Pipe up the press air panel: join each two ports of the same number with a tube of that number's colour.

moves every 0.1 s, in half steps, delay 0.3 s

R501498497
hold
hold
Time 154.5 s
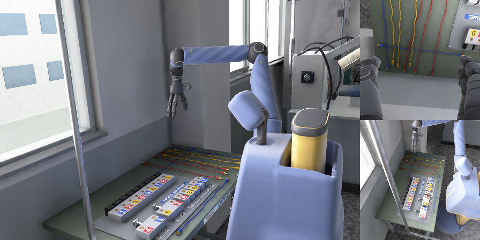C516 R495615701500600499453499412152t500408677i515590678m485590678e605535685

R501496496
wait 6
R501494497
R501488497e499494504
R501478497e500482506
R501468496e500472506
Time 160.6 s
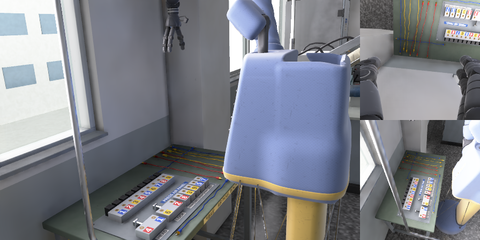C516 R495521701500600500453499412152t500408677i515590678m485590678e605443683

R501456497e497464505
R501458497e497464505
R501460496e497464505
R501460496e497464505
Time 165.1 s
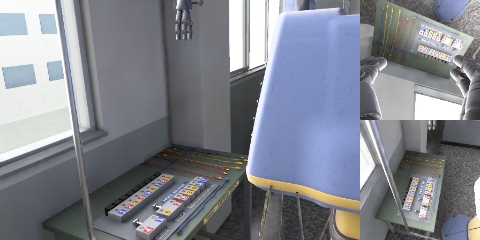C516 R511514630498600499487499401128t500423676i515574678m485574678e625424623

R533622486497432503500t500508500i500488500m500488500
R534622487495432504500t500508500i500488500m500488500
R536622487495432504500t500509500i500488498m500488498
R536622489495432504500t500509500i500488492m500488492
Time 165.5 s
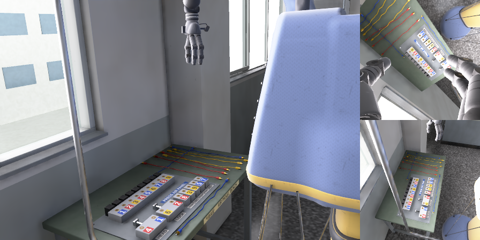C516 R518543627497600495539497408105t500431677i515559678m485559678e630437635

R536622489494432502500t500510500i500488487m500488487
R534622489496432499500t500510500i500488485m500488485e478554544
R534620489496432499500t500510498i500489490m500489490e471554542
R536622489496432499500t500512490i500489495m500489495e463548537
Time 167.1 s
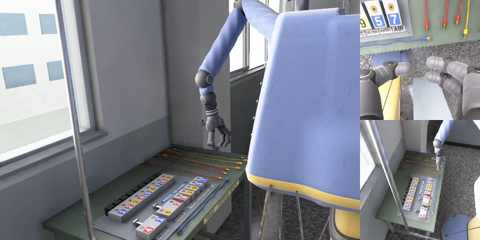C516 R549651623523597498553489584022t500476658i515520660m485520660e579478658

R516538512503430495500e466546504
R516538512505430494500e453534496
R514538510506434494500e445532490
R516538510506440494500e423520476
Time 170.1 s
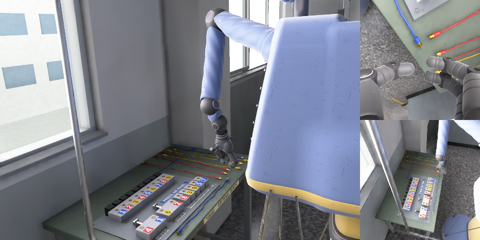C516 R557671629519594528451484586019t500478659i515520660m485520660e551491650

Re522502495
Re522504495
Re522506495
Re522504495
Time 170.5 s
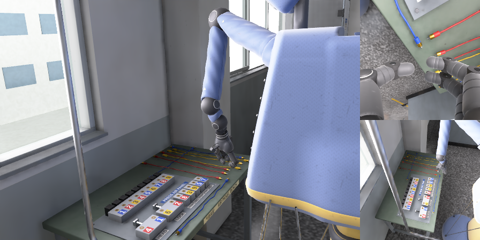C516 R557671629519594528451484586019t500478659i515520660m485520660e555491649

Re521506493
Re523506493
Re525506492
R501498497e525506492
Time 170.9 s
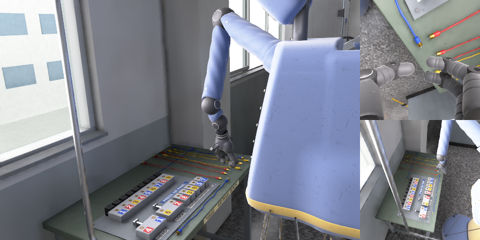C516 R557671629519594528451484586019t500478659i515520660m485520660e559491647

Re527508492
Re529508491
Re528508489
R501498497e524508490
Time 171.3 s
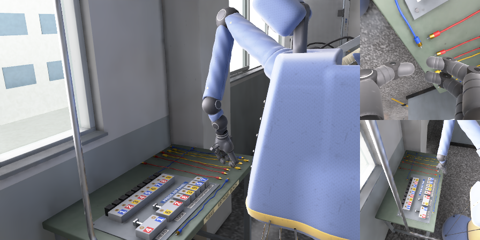C516 R557671629519594528451484586019t500478659i515520660m485520660e565491645

Re517508495
Re514508498
hold
Re507508502
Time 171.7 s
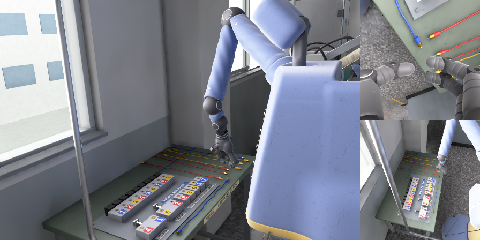C516 R557671629519594528451484586019t500478659i515520660m485520660e570492642

hold
hold
hold
hold
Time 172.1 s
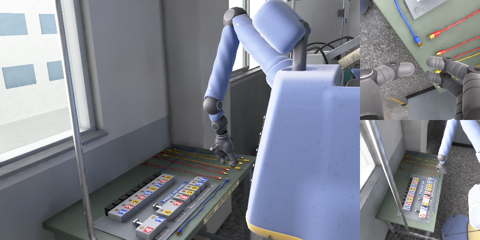C516 R557671629519594528451484586019t500478659i515520660m485520660e571492641

R500520500507496496500e471540513
R501540504514490490500e438576523
R502548506515488487500e431594528
R501546504515490489500e440600529
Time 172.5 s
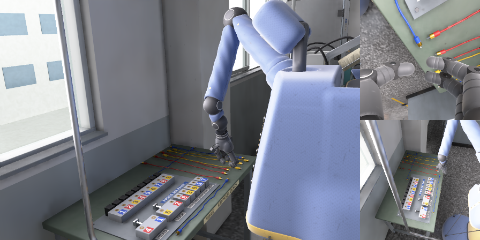C516 R557673630520593530450483585019t500478659i515520660m485520660e568495642

R504546499517494488500e442612529
R503540497518498490500e447612525
R501522497511500495500e471572513
R501506497e493526504
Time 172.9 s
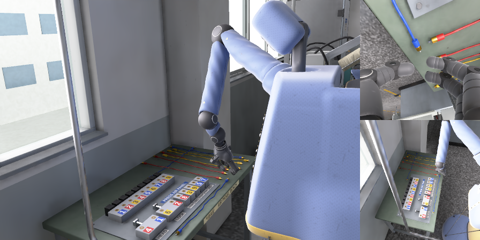C516 R557684632526587542442479579019t500478659i515520660m485520660e553516648

R501498496502498499500e501510504
R501496496e504506505
Re506504505
hold
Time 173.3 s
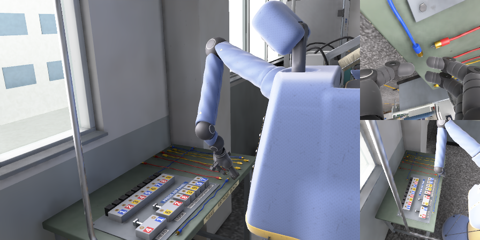C516 R557687632528584547441477577019t500478659i515520660m485520660e549525649

hold
hold
R499498498
hold
hold
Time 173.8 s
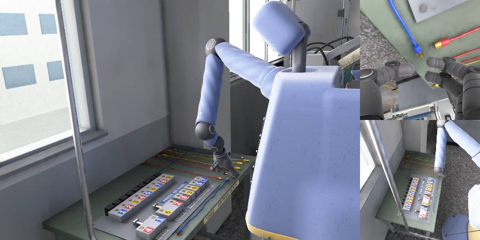C516 R557687632528584547441477577019t500478659i515520660m485520660e549526649

hold
R501512491501504504500e509528516
R504524486502506506500
R505522490501504504500
R501510497501502502500e496510499
R501502497
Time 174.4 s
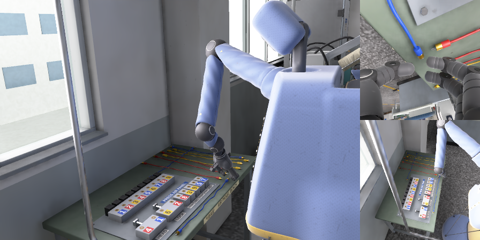C516 R558690631528584546443475579019t500478659i515520660m485520660e548530650

hold
hold
hold
hold
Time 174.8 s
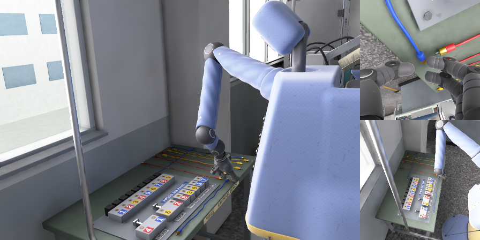C516 R558692630528584546444475579019t500478659i515520660m485520660e547531650

R499496498e509502503
Re513502502
Re517504501
R501494497e521504502
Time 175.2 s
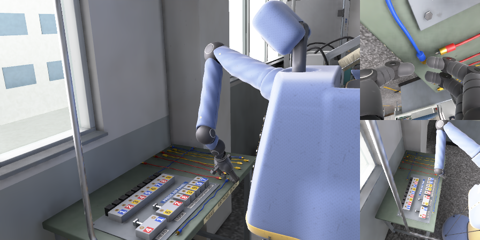C516 R558692631527584546444475579019t500478659i515520660m485520660e547531650

Re523504501
Re523504499
Re523506499
Re523506499
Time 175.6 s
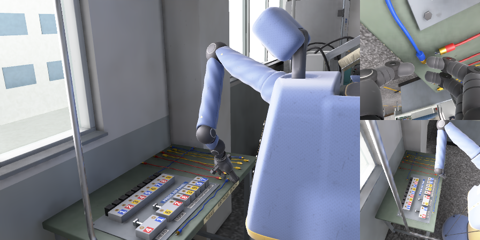C516 R558692630527584546444475579019t500478659i515520660m485520660e550531650

R501498497e522506497
Re524506497
Re525508499
R499498498e519508500
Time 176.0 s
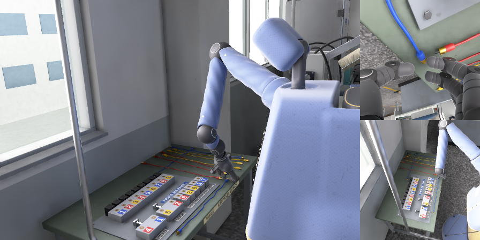C516 R558692630527584546444475579019t500478659i515520660m485520660e555531649

Re511508501
hold
hold
hold
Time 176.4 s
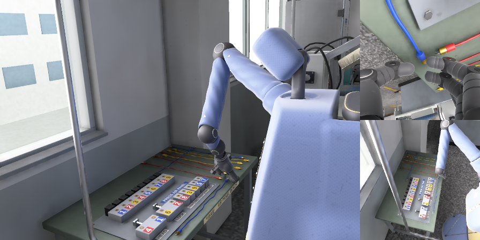C516 R558692631527584546444475579019t500478659i515520660m485520660e558532648

hold
hold
R501502496503500501500
R500508494
R501512496
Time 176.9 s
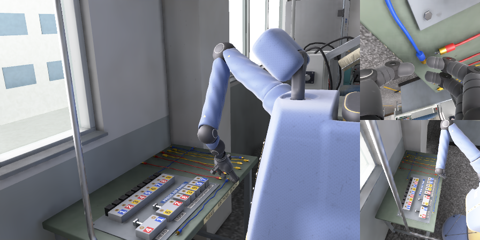C516 R558692631527584546444475579019t500478659i515520660m485520660e558532648

R499512498
R496508499
R492504502
R494504502
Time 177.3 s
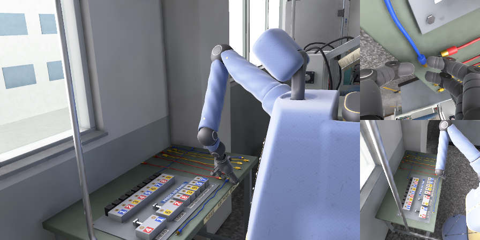C516 R558695630527584547444474579019t500479658i515520660m485520660e555534647

hold
Rt500499501
Rt500498502
Rt500503501i500496500m500496500
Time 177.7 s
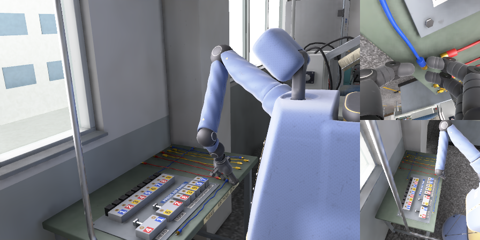C516 R557695631527584547444474579019t500479658i515520660m485520660e555535648

Rt500504501
Rt500504501i500496500m500495500
Rt500504500i500495500m500495500
Rt500504500m500495500
Rt500504500i500495500m500495500
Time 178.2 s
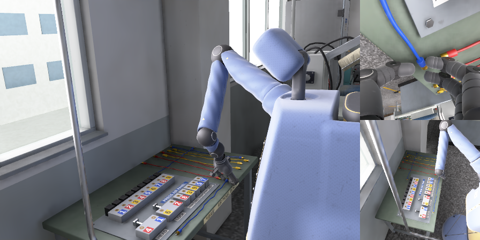C516 R557695630527584546444475579014t500480658i515517660m485517660e555534648

Rt500504500m500495500
Rt500499501i500501501m500495501
Rt500499500i500500501m500501500
Rt500508495i500494497m500495496
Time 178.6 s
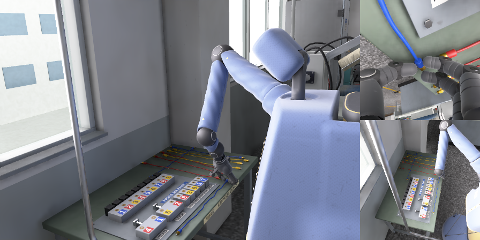C516 R556695631527584547444474579006t500484658i515513659m485511660e555534648

Rt500516490i500487494m500490493
Rt500521485i500482490m500484490
Rt500519487i500481490m500490494
Rt500519488i500479490m500491496
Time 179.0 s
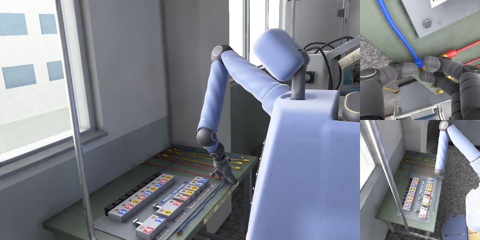C516 R557695631527584547444474579002t500486658i515513659m485507658e555535648

Ri500479489
Ri500479490m500491495
Ri500479489
hold
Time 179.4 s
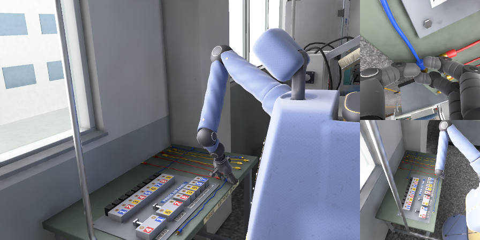C516 R557695631527584547444473579000t500489657i515514659m485500655e555535648

Rt500514491i500484492m500494496
R499500498t500505497i500494498m500498499
Rt500499500i500500501m500501500
Rt500498500i500502500m500502500
Rt500497500i500503500m500504500
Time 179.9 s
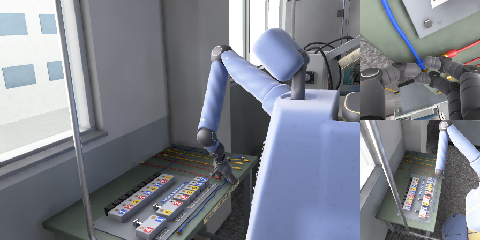C516 R557695631527584547444473579000t500489657i515514659m485500656e555535648

Rt500497499i500505500m500505500
Rt500490501i500510501m500516502
Rt500489502i500511501m500515503
R501498497t500488502i500509501m500513503
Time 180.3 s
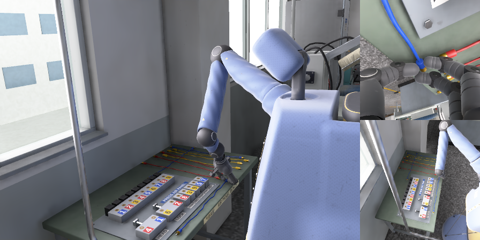C516 R556695631527584547444474579000t500487657i515516659m485503656e555535648

R501496497t500491502i500502500m500506502
R501492497t500493502i500497500m500503502
R501482497i500494500e501490504
R501470497t500500501e499478504
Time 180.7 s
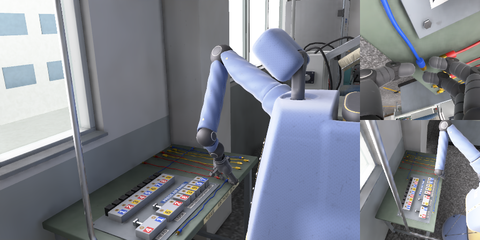C516 R556695631527584547444474579023t500477657i515527660m485518659e555534648

R499460498t500505500m500501500e501468504
R501454497e506462505
R501446497t500504499i500499500e509454503
R501444497e511452503
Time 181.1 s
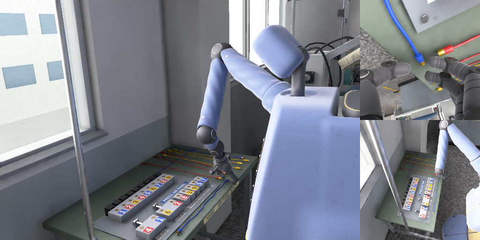C516 R557690631527584547444474579026t500473659i515522660m485520660e554529647

R501448497t500501500e509456503
R501454496e506462505
R499456496e504464505
R499456498e504462505
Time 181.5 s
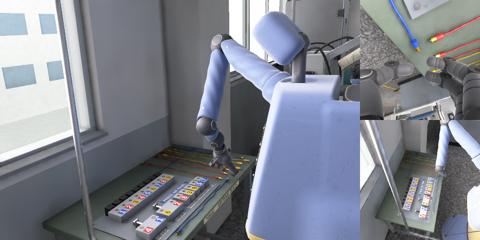C516 R557679631527584547444473579021t500477658i515521660m485521660e556517647

R501452497e508458504
R501456497e508462504
R501458497e506466505
R501458497e506466505
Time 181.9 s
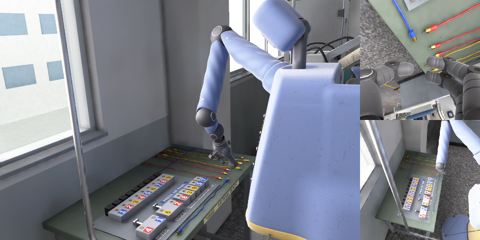C516 R556669631527584547444474579020t500478659i515521660m485521660e555508647

R501458497e506466505
R501458496e506466505
R501460496e504468505
R499456498e506462505
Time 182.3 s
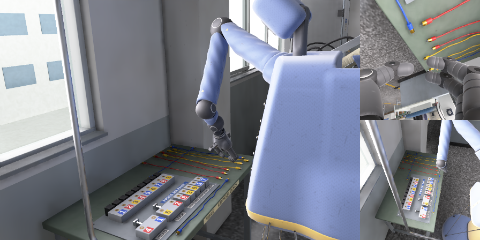C516 R557660631527584547444474579020t500478659i515521660m485521660e555499647

R501452497e508460506
R501452497e508460506
R501454497e506462505
R501454497e506462505
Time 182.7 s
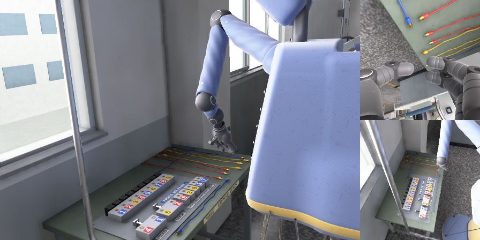C516 R556651631527584547444474579020t500478659i515521660m485521660e555489647

R501454496e506460505
R501458496e504464505
R501464497e500470506
R501474497e502480508
